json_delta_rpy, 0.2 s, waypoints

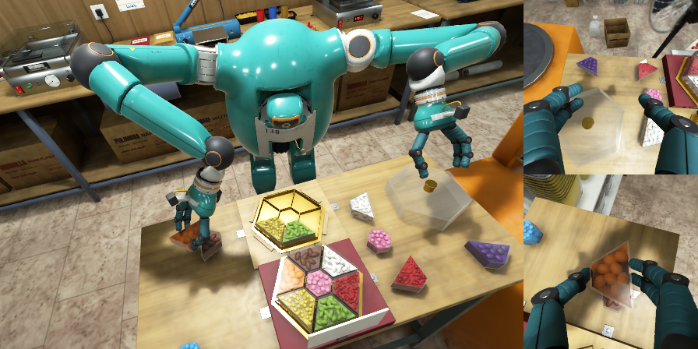R 483 -294 109, 26 -47 -84, -87 -49 1, 50, tips 0 -34 145, 12 33 147, -12 33 146. L 445 321 199, 64 12 -76, 18 -98 0, 79, tips 0 49 145, 12 -48 146, -12 -48 146. Camera 858 -94 683, -69 0 -72, 9 99 -9

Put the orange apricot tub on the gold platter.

{"right": {"position": {"x": -29.4, "y": 56.8, "z": 7.0}, "rotation": {"roll": 0.1, "pitch": 0.5, "yaw": 10.5}, "grip": 0.28, "thumb": {"thumb_x": 0.0, "thumb_y": 8.9, "thumb_z": -1.5}, "index": {"index_x": 0.0, "index_y": -6.4, "index_z": -0.8}, "middle": {"middle_x": 0.0, "middle_y": -7.1, "middle_z": -1.0}}, "left": {"position": {"x": 0.4, "y": 0.0, "z": 0.2}, "thumb": {"thumb_x": 0.0, "thumb_y": 0.3, "thumb_z": -0.2}, "index": {"index_x": 0.0, "index_y": -0.2, "index_z": -0.1}, "middle": {"middle_x": 0.0, "middle_y": -0.2, "middle_z": -0.1}}}
